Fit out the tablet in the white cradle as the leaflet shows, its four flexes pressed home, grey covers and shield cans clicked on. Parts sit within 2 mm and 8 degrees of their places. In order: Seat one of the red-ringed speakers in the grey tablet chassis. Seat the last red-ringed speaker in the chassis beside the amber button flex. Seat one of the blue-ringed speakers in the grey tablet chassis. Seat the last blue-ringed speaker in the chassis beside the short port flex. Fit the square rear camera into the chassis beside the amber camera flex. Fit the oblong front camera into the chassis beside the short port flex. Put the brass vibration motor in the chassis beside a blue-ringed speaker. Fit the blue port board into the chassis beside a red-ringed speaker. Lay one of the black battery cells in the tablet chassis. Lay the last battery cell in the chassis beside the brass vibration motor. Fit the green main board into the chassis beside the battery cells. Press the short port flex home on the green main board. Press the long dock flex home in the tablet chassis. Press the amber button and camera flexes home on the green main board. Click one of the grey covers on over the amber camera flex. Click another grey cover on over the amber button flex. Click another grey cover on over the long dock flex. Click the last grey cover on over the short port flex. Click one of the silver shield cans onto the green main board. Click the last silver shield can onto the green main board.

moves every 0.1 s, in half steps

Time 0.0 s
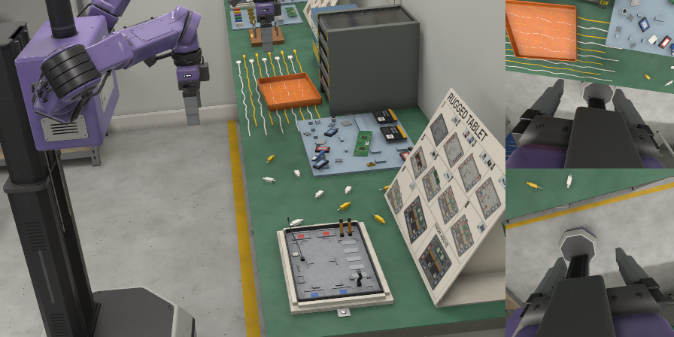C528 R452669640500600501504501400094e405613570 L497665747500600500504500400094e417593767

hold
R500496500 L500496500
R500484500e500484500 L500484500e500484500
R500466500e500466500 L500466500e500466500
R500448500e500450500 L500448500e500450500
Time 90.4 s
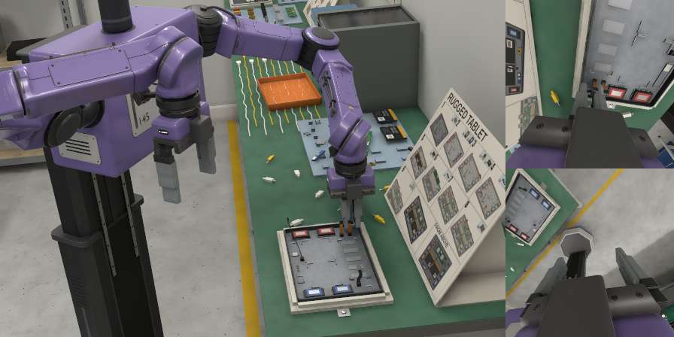C528 R464642504500600500451500413094e385592476 L537715580500600500400500493013e528642661

hold
L494502504
L490504509
L492508510e496508509
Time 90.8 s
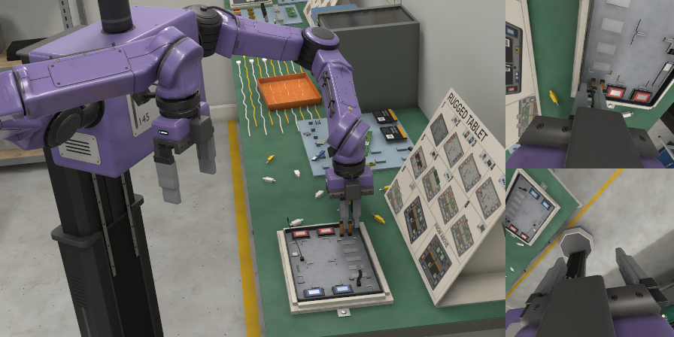C528 R464643504500600501451501413094e385592476 L537716580500600500400500493013e528642662

L495514507e496512505
L499516502
L500514500
L500512500
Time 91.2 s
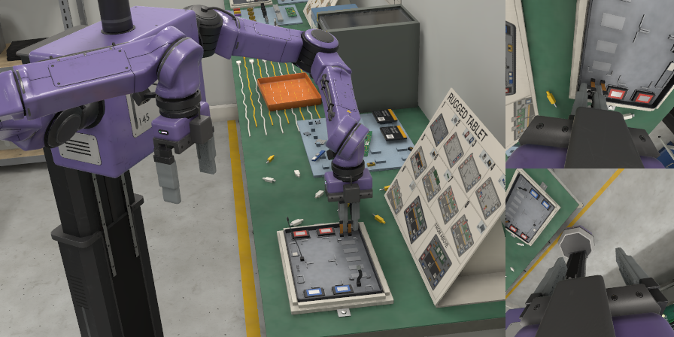C528 R464643504500600501451501413094e385592476 L536718581500600500400500493013e527643662

L500510500
hold
hold
hold
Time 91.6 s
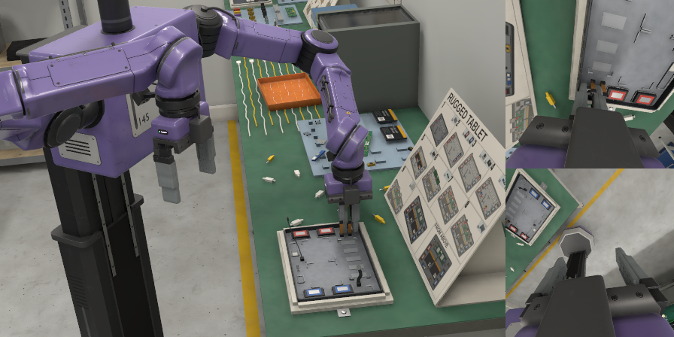C528 R464642504500600500451501413094e385592476 L536719581500600500400500493013e527644662

L500502500500500500510
L500502500500500500503
L500498500
L499482497
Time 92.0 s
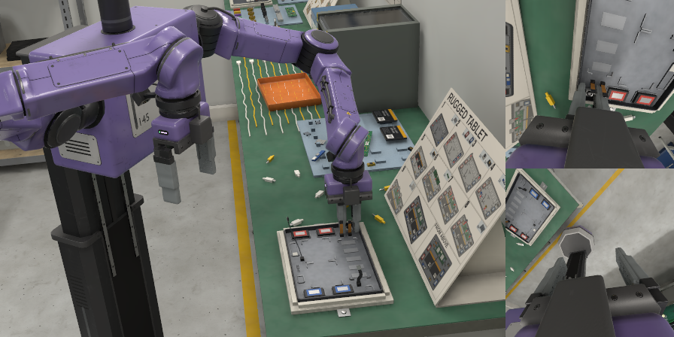C528 R464643504500600501451501413094e385592476 L536719581500600500400500493018e527644662

L500462500
L503442523500498500500
L508432558500494500504e493466562
L518440601500490500500e479466597
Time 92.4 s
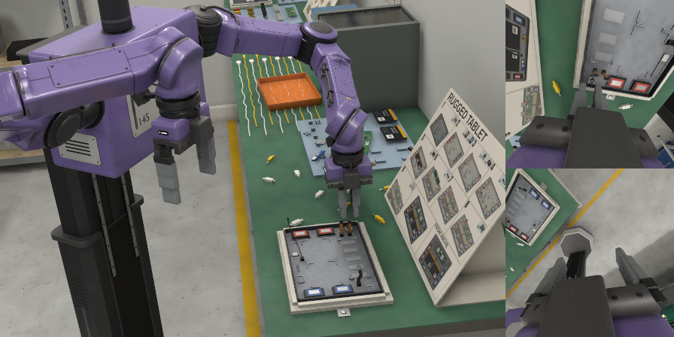C528 R464643504500600501451501413094e385592476 L537711584500600500400500492016e527639666

L529458633500486500500
L539478651500484500500
L545490656502482501500
L553496652502482501500
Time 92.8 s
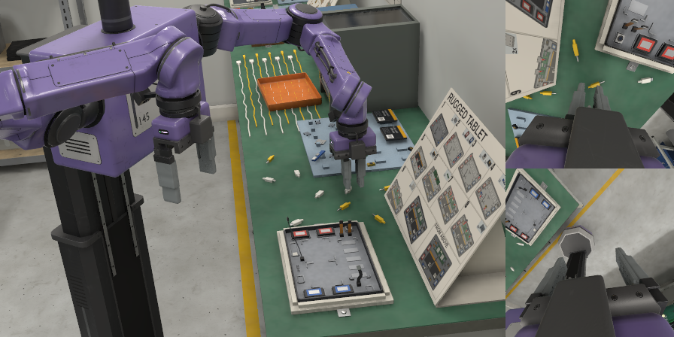C528 R464642504500600501451501413094e385592476 L543706610500600500402500482020e520633686

L559498648502480501500
L567500645500482500500
L575500642500480500500
L583500639500482500500
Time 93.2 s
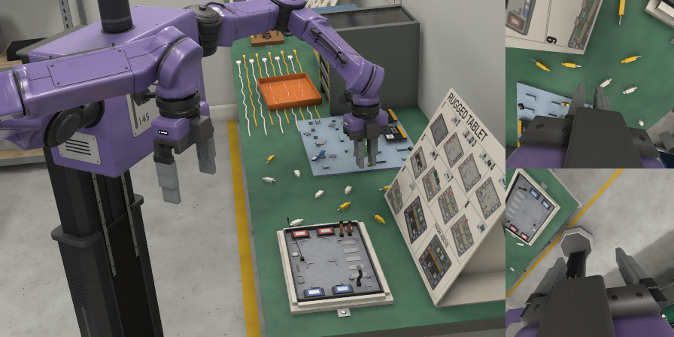C528 R464643504500600501451501413094e385592476 L552706631500600500404500473020e510627700

L591500634502482501500
L598500628502482501500
L605500622500482500500
L611502618500482500500e506508492
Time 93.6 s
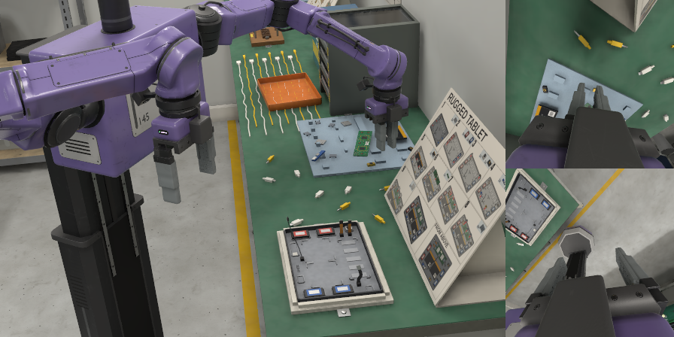C528 R464642504500600501451501413094e385592476 L568706652499600500407499463020e507625703

L614504611501482498500e519518480
L603512595501484498500
L586518573501486498500
L560524547
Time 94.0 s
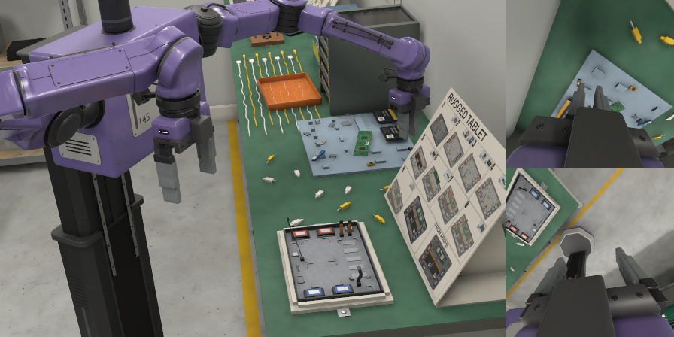C528 R464642504500600500451501413094e385592476 L586708670499600499411499454020e511628700

L537526526
L519522512
hold
hold
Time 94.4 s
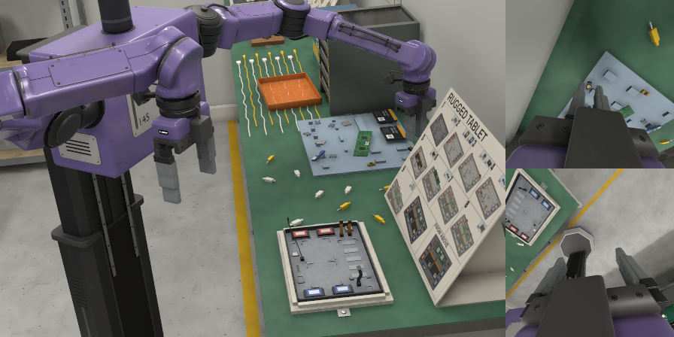C528 R464642504500600501451501413094e385592476 L590711672500600500412500453020e513630696

hold
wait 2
L500500500
L500500500500498500500
hold
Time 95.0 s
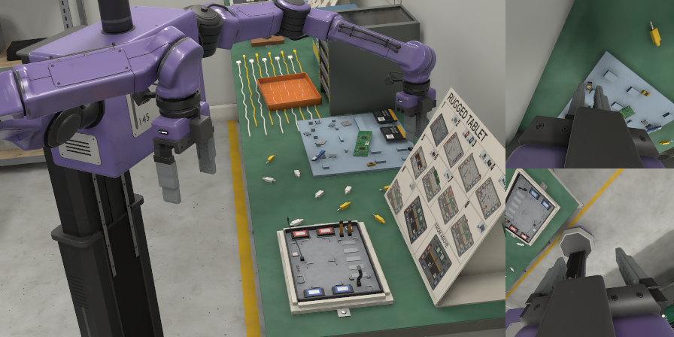C528 R464643504500600501451501413094e385592476 L590711672500600500412500453020e513630696

hold
hold
L501516498500502500497
L499530497500504500500
L499542497
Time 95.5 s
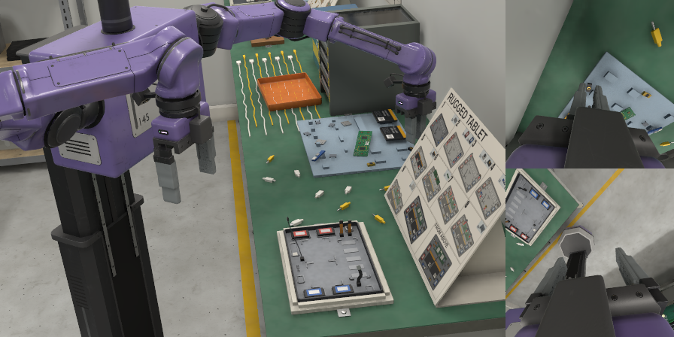C528 R464642504500600501451501413094e385592476 L590713672500600500412500453017e514631696

L500542500500504500500
L500534500
L498526499
L500516500
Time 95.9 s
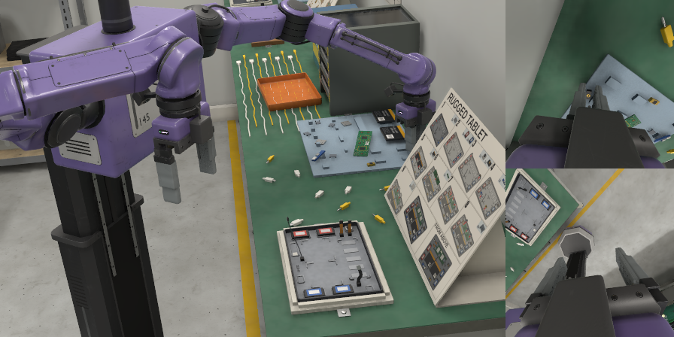C528 R464642504500600501451501413094e385592476 L590719672500600500411500455017e515633694

L500508500
L500502500
hold
L500498500500500500490
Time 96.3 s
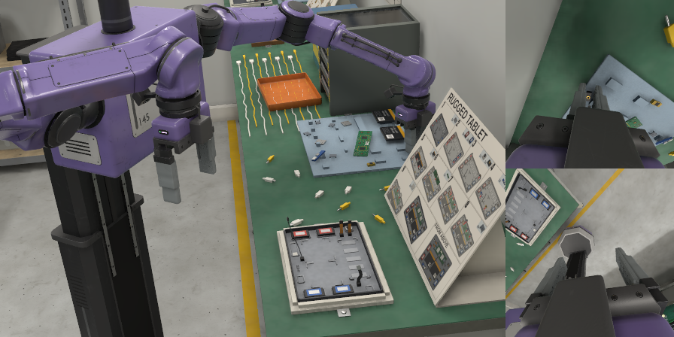C528 R464643504500600501451501413094e385592476 L589720672500600500411500455017e515633694

hold
hold
hold
L505500489
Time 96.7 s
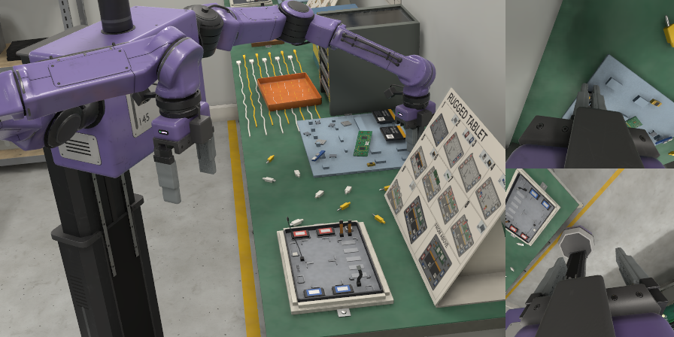C528 R464643504500600501451501413094e385592476 L590720672500600500411500455009e515633694

L509500480
L509500480
L505500489500500500506
hold
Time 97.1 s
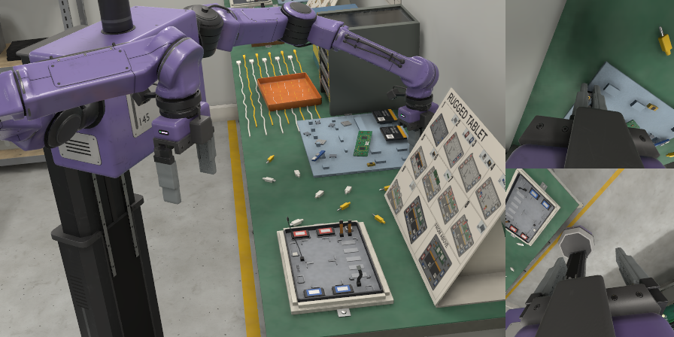C528 R464643504500600501451501413094e385592476 L591720669500600500411500455010e516634692

hold
hold
L499500502
L496498509
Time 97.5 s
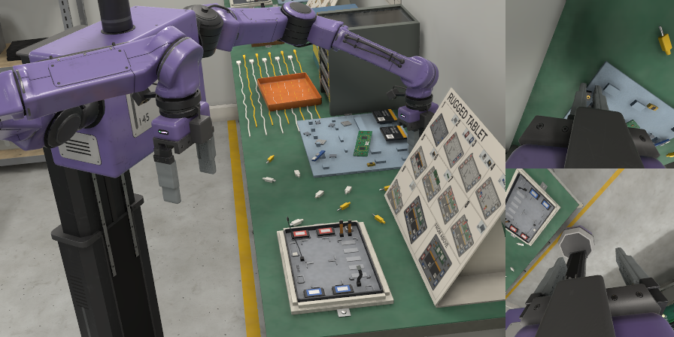C528 R464642504500600501451500413094e385592476 L591720669500600500411500455015e516634692

L490498518
L490498518
hold
hold
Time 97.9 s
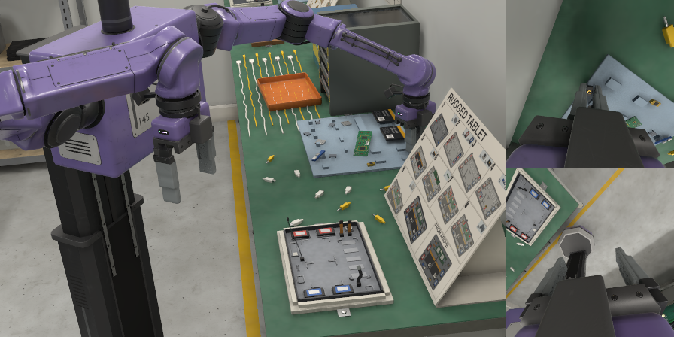C528 R464642504500600500451500413094e385592476 L589720672500600500411500455015e515633694

hold
L500500500500500500492
L500500500
hold
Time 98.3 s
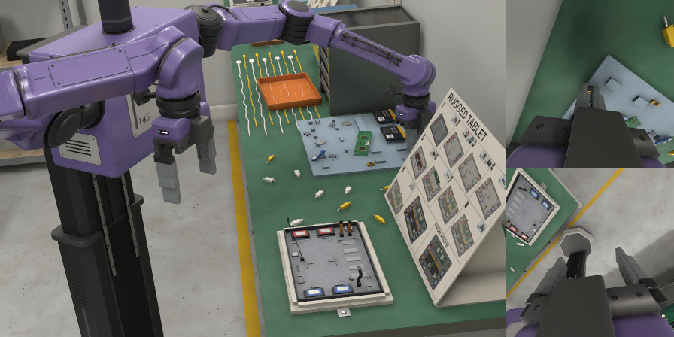C528 R464643504500600501451501413094e385592476 L589720672500600500411500455009e515633694

hold
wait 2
L504478502
L500456500
L477434482500502500500
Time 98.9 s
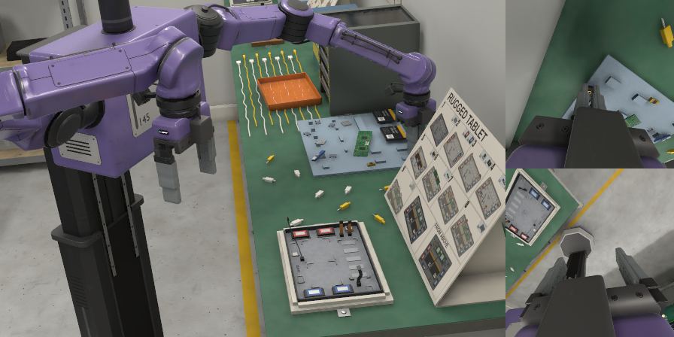C528 R464643504500600501451500413094e385592476 L590717672500600500411500455009e515632694

L444426457500504500500
L408438424500508500500
L385456402500510500500
L375476385500510500500
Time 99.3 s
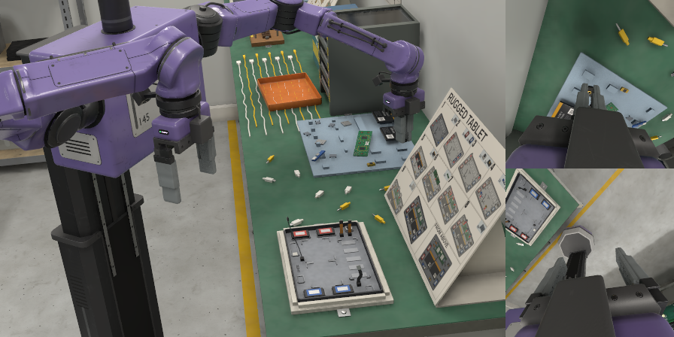C528 R464642504500600501451500413094e385592476 L578707662501600500409501458009e508626702

L376490376501512503500
L381498370501512503500
L390500365499512502500e517514481
L397500359499512502500e531524467
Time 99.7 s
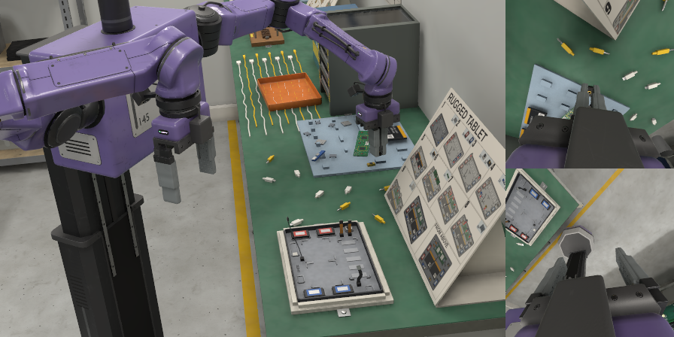C528 R464642504500600500451500413094e385592476 L559706641501600501407501464009e508626703

L403502353499514502500e545532450
L412500348499514502500e557532431
L422500346499514502500e562538413
L432500341499512502500
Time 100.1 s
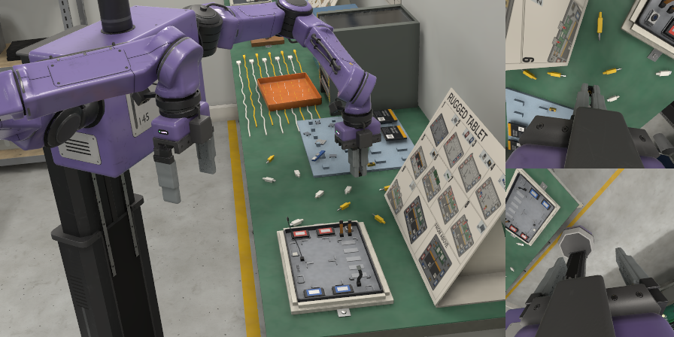C528 R464642504500600500451500413094e385592476 L546706620500600500405500470009e516631693

L442500339499512502500
L452500335498512499500e559534364
L462498332498514499500e549532352
L472498330498514499500e537528344
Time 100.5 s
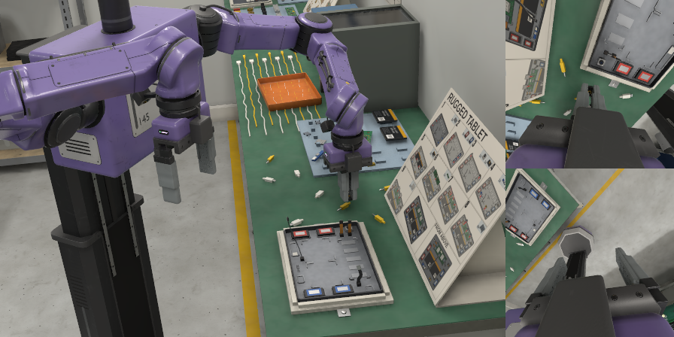C528 R464643504500600500451500413094e385592476 L537706590500600500403500478009e526637672

L481498327498514499500e524520339
L490498327498512499500e510516333
L499498326498512499500e493514330
L508500326498512499500e476510329
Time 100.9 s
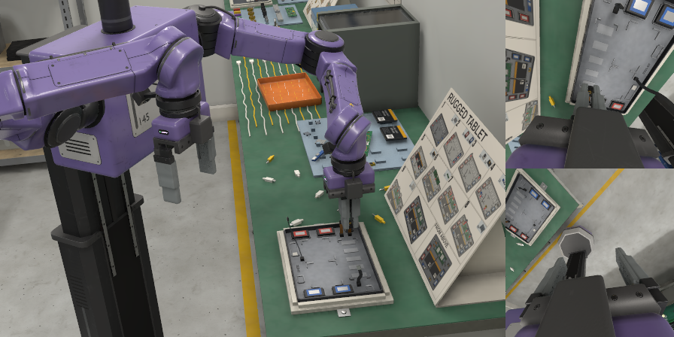C528 R464642504500600500451500413094e385592476 L535706562500600501401500485009e529640644

L516502327498512499500e457506324
L523504336498510499500e439502329
L526508357498510499500e425500343
L520524402
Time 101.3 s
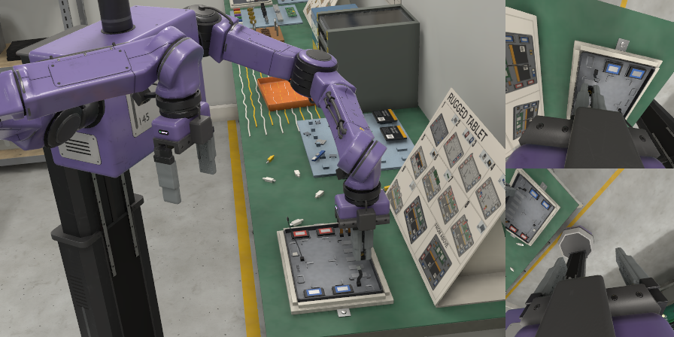C528 R464643504500600500451500413094e385592476 L538707534499600501400499491009e521641615

L514542445
L509550478
L507548494
L504534500
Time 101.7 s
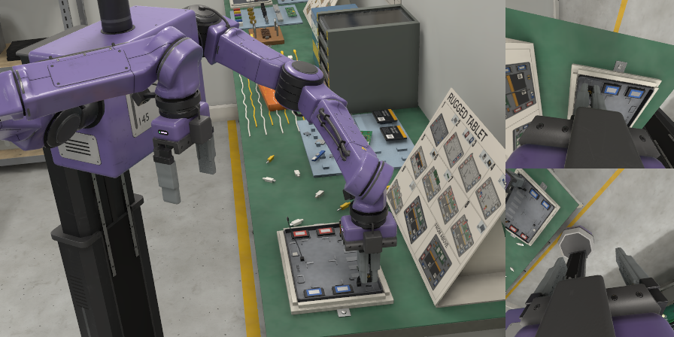C528 R464643504500600500451500413094e385592476 L539712527499600501400499493009e514642605

L504522502
hold
hold
hold
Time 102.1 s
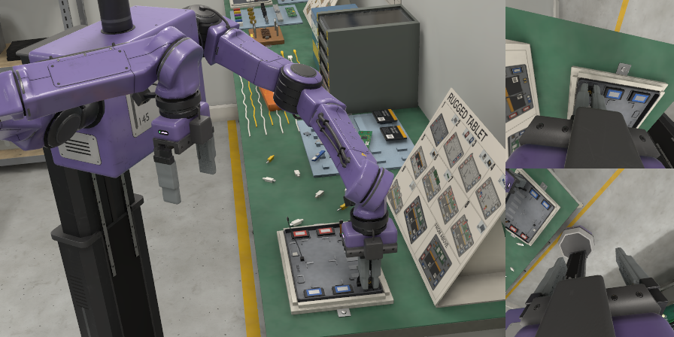C528 R464643504500600501451501413094e385592476 L540716527500600500400500493009e513643605

hold
hold
L502506501
L502510501
L502514501
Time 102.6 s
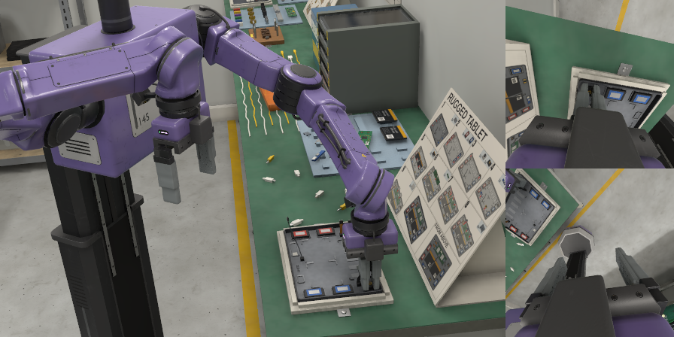C528 R464643504500600501451501413094e385592476 L540717528500600500400500493009e513644605

L500514500
L500512500
L500510500
hold
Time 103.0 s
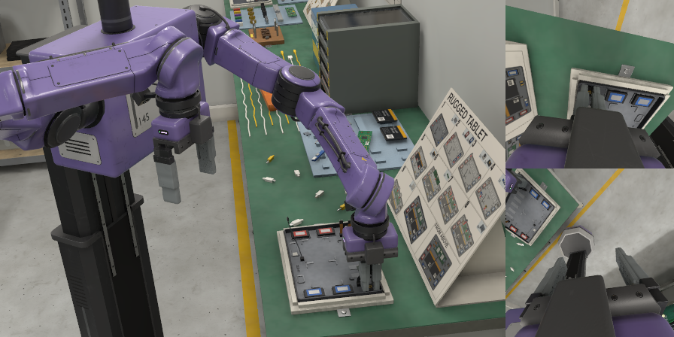C528 R464642504500600501451501413094e385592476 L540719527500600500400500493009e512644604

hold
hold
L500502500500500500503
L500498500
L500480500
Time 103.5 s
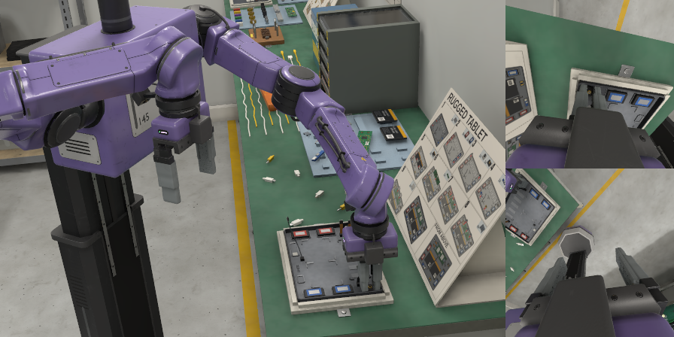C528 R464643504500600501451501413094e385592476 L540719527500600500400500493012e512644604

L500460500
L502436496e517478511
L500426500e521476513
L501440533500510500500e541486552
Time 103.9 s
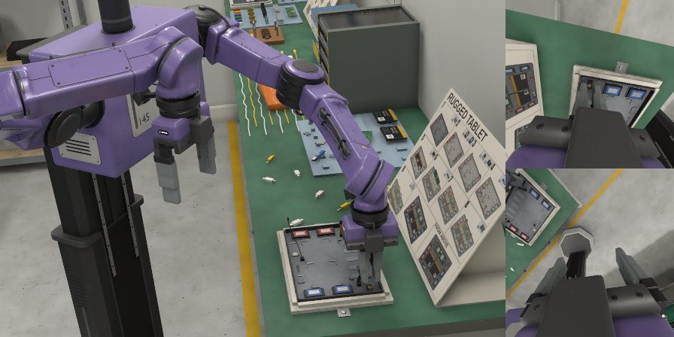C528 R464643504500600501451501413094e385592476 L540712527500600500400500493012e515641606

L501464576500522500508e561498597
L504484625500538500500e573506641
L506494656500548500500e567510667
L508498672502552501500e550508675
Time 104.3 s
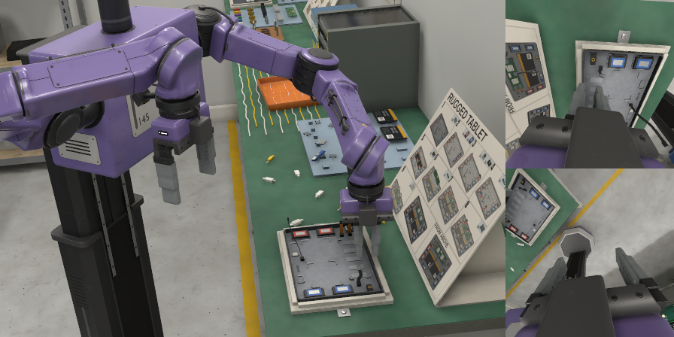C528 R464643504500600501451501413094e385592476 L541706543501600499400501510020e525641626

L507500674502554501500e532504672
L508502672504554502500e514498669
L511502670503554503500e499494662
L516502669503554503500e485488659
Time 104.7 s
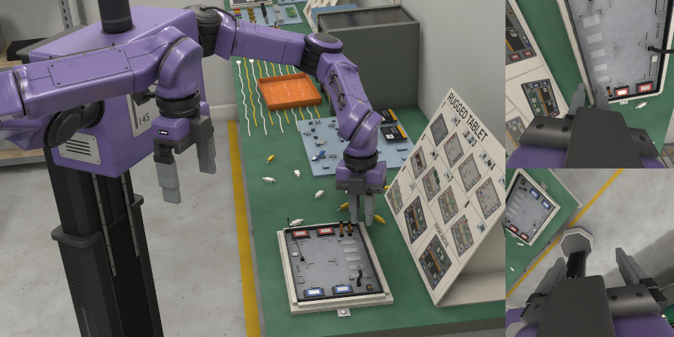C528 R464642504500600501451501413094e385592476 L542706571501600499408501539020e529641654

L519502671502554501500e472484655
L521502672502554501500e461476650
L524502671502554501500e449474641
L527502668502554501500
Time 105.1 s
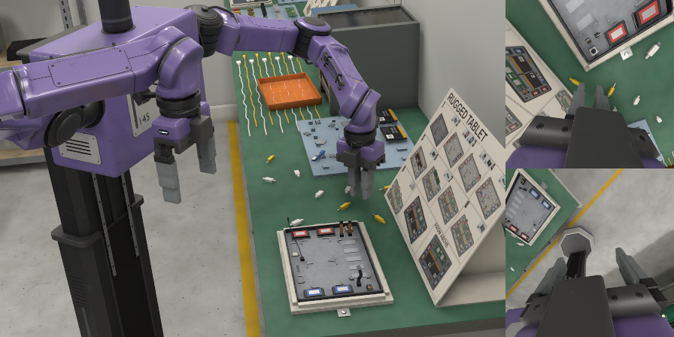C528 R464643504500600501451501413094e385592476 L545706598501600499424501565020e523638679

L530502667502554501500
L533500668502554501500
L536500667502554501500
L540500669502554501500
